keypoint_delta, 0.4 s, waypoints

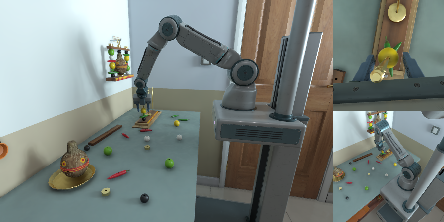R -154 326 1130, -2 91 42, 100 0 6, 54. Base. Camera 434, 0 28 96, 100 -1 0

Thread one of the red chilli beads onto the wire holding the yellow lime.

R490472423488500488485500508 B500500500
